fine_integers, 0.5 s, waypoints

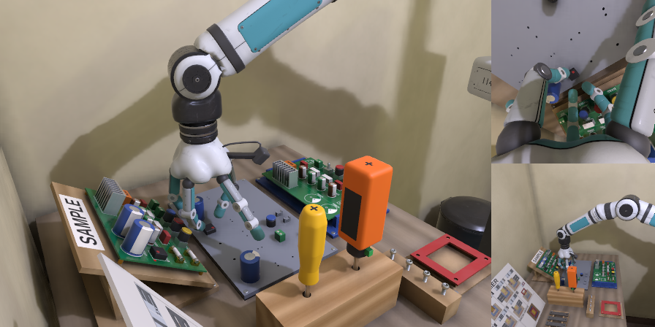R 760 41 36, 0 0 -100, 94 35 0, 31, tips 0 -23 147, 112 -37 129, 14 19 147, -14 19 147, -111 -36 131. Base. Camera 790 604 420, -16 -88 -45, -98 19 -3
76018,4123,3584,-17915,-25786,46,3078,0,-2303,14688,11237,-3651,12949,1434,1916,14659,-1389,1859,14652,-11073,-3569,13123,0,0,0

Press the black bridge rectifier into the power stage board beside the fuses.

76037,4168,2077,-17944,-25784,27,3093,0,-2312,14688,11263,-3665,12922,1468,1972,14700,-1402,1862,14648,-11382,-3667,12803,-14,10,1
